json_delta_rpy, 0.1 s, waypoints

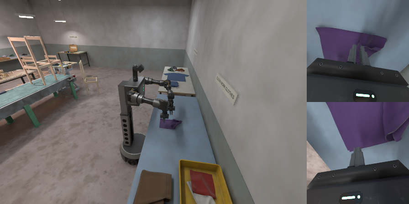R 457 -134 88, 0 0 -100, 100 -1 0, 0. L 544 17 119, 12 0 -99, 99 0 12, 11. Base. Camera 506 -1493 1180, -13 85 -50, 99 16 2

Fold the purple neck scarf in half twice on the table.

{"right": {"position": {"x": 5.4, "y": 4.9, "z": -8.4}, "rotation": {"roll": 0.0, "pitch": -0.2, "yaw": 0.0}}, "left": {"position": {"x": -32.8, "y": -4.2, "z": -15.6}, "rotation": {"roll": 0.0, "pitch": 0.6, "yaw": 0.0}, "grip": 0.08}, "base": {"forward": 0.7, "left": 0.0, "turn_left": 0.0}}
